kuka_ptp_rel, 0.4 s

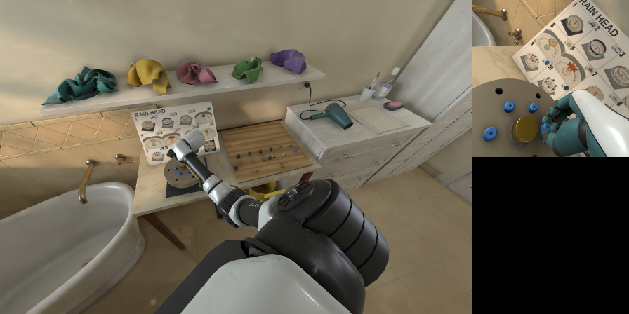R joints 28 6 78 2 -69 6, 596 -290 936, 0 0 -100, 99 -12 0, 4, tips 16 38 123, 24 61 126, 5 54 124, -10 43 56, -22 42 51. Torso joints 458. Base. Head -47 48. Camera 47 -62 1558, 45 -49 -75, -73 -68 0

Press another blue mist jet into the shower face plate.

PTP_REL {A1 -0.02, A2 0.00, A3 -0.30, A4 0.00, A5 0.31, A6 -0.01}
GRIP(7.3)
SET_thumb({thumb_x -2.1, thumb_y -25.0, thumb_z 10.1})
SET_index({index_x 3.8, index_y 16.3, index_z 5.2})
SET_middle({middle_x -0.1, middle_y 12.3, middle_z 4.9})
